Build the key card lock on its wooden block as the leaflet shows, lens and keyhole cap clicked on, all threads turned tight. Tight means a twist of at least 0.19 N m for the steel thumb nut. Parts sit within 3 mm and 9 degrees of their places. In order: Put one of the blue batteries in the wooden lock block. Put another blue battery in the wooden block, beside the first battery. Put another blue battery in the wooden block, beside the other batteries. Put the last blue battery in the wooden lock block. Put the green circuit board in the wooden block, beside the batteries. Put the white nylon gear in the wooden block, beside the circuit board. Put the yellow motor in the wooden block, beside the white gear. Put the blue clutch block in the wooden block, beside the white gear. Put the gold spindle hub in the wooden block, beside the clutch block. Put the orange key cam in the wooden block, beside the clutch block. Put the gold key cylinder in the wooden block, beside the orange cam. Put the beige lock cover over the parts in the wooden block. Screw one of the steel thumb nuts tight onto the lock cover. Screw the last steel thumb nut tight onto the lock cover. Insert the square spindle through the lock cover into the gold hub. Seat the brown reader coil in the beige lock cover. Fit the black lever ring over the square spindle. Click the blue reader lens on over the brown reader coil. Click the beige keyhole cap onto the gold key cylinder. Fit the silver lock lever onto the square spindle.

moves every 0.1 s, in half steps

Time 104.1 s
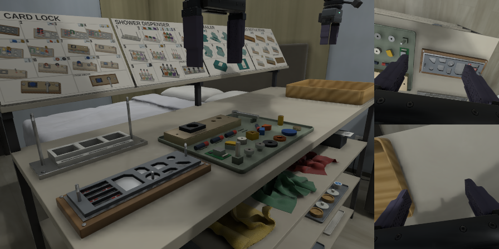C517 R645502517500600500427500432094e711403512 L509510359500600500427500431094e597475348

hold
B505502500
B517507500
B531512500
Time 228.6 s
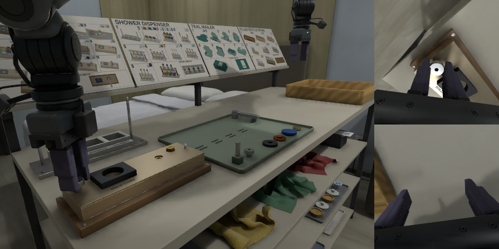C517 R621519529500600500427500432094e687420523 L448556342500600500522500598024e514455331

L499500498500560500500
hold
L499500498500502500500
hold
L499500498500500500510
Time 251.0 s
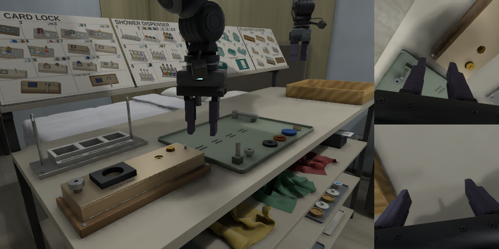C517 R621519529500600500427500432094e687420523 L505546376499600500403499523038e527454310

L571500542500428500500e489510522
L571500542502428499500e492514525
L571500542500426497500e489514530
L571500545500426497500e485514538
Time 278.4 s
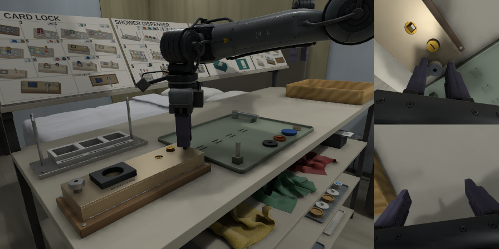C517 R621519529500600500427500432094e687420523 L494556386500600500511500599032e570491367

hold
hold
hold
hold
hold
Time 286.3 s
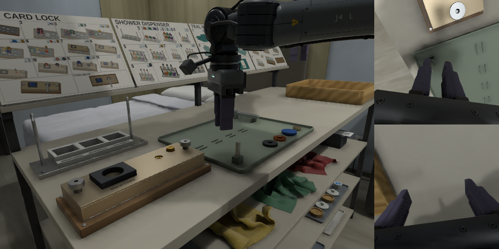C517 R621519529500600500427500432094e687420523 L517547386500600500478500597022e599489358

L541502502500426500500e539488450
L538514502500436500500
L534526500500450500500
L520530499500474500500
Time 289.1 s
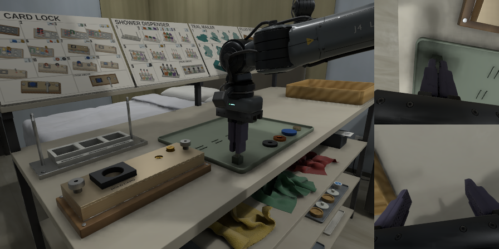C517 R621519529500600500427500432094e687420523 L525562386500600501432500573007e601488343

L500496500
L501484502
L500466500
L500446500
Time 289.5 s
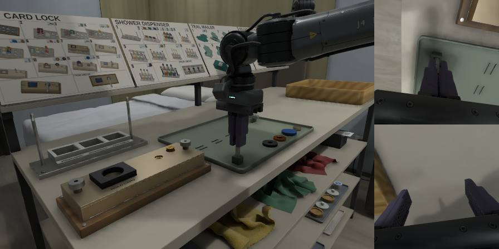C517 R621519529500600500427500432094e687420523 L525557386500600501432500573007e603487344

L493434498
L476430494e501504530
L453440490e479512538
L425464484e450518544
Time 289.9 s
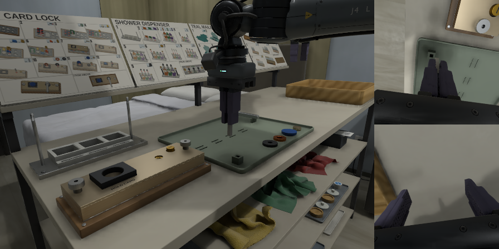C517 R621519529500600500427500432094e687420523 L518543384500600501432500573007e604488352

L404486478e427518540
L397496473e415516532
L397498473e413512523
L399500475e409506516
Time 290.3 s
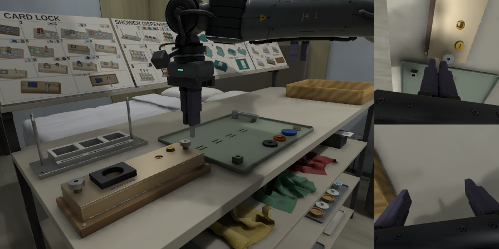C517 R621519529500600500427500432094e687420523 L495542379501600501432500573007e586492360

L403504477e413500507
L417514481e425496500
L440524484e446496495
L472532492500498503500e475498492
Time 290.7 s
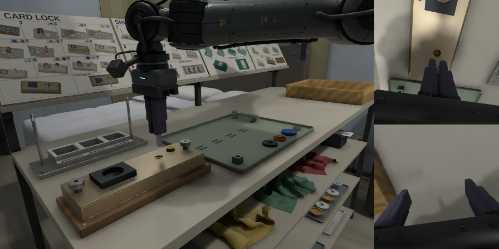C517 R621519529500600500427500432094e687420523 L479546375501600501432500573007e569491361

L496530498
L503522500498500501500
L500512500
hold
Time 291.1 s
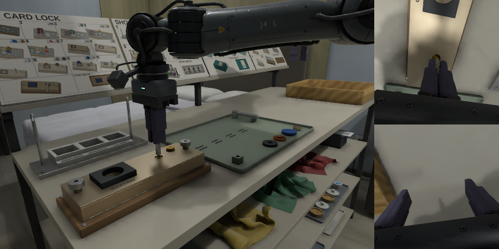C517 R621519529500600500427500432094e687420523 L479550375500600500432500573007e568491359

hold
hold
L501508502
L500516500502500499500
L502522499
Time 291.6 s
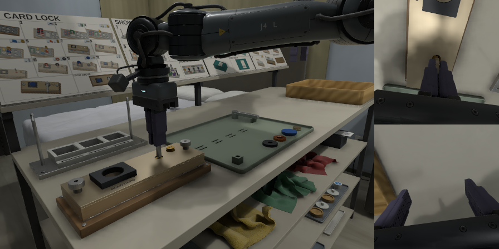C517 R621519529500600500427500432094e687420523 L479552375500600500432500573007e568491359

L500522500
L500520500
L500516500
L500514500
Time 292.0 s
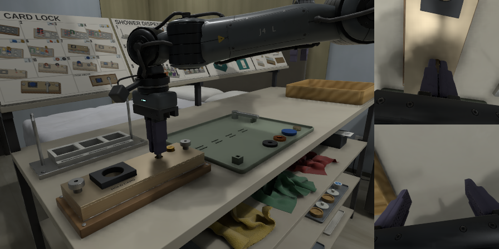C517 R621519529500600500427500432094e687420523 L479557375500600500432500573007e567491359

L500512500
L500506500
hold
L501502502
hold
L501502502500500500510
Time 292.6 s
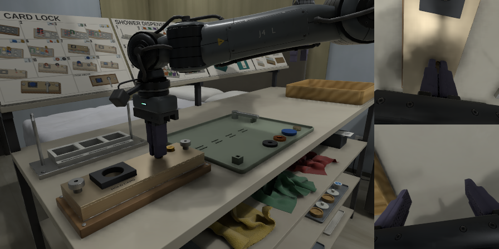C517 R621519529500600500427500432094e687420523 L479558375500600500432500573007e567491358

L500502500500500500507
hold
hold
L500500500
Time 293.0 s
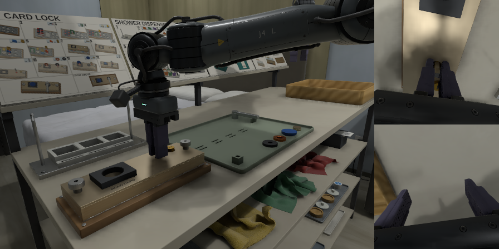C517 R621519529500600500427500432094e687420523 L479558375500600500432500573014e567491358

L500488500
L500474500
L500454500
L505440503
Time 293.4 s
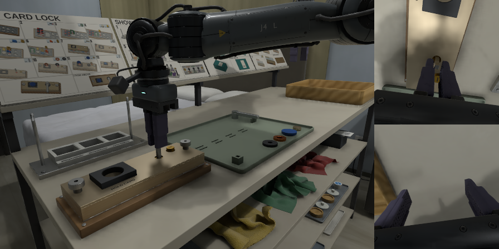C517 R621519529500600500427500432094e687420523 L479550375500600500432500573014e568491359

L530448517500494500500
L557466531500486500500
L578486541499480498500
L586496548499476498535
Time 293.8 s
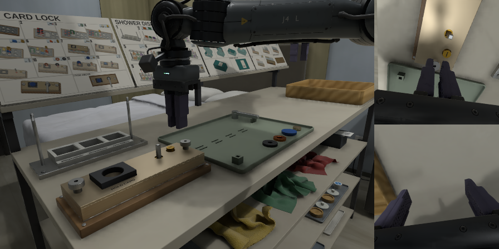C517 R621519529500600500427500432094e687420523 L493544382500600500423500564014e578492360

L589500551500476500500
L589502551502476499500
L591502550502476499500
L588500549500476500500
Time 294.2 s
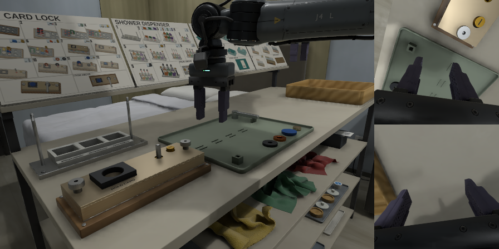C517 R621519529500600500427500432094e687420523 L510544392500600500414500551048e592491353

L588500549500476500500
L588500549502476499500
L588500549502476499500
L586500551500474500500
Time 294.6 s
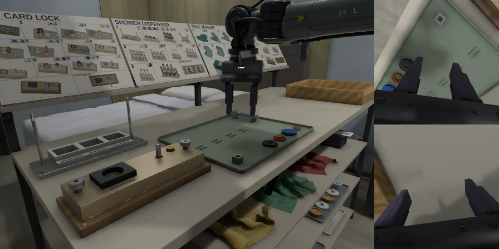C517 R621519529500600500427500432094e687420523 L530544403500600500406499534049e596488341

L586500551500474500500
L586502551502476499500
L588500549502476499500
L586502551502476499500
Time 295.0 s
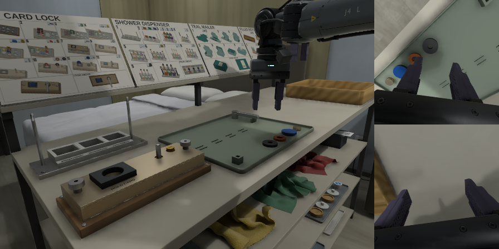C517 R621519529500600500427500432094e687420523 L550544414499600500401499515049e589487332

L577516546500480500500
L562532537499486498500
L538546523
L517556512502498499500
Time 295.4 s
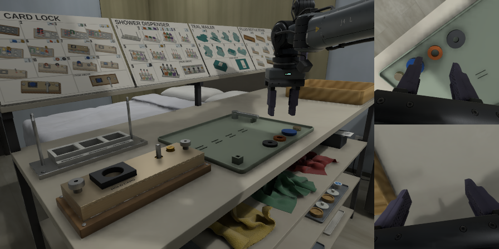C517 R621519529500600500427500432094e687420523 L564552422500600499400500503049e582489334

L505558503
L500556500
L498544501
L498528501
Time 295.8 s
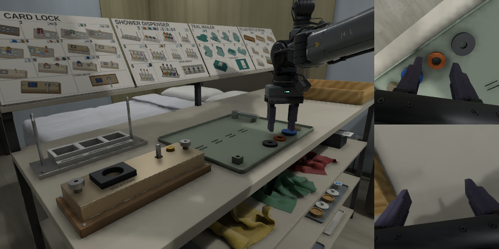C517 R621519529500600500427500432094e687420523 L565563423500600500400500503049e585489337

L499514498
hold
hold
hold
L500508503
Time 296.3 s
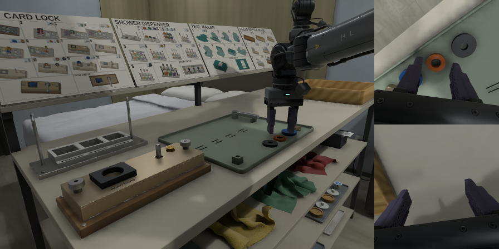C517 R621519529500600500427500432094e687420523 L565564423500600500400500503049e585489337

L501520504
L501522504
L500520500
L499512498
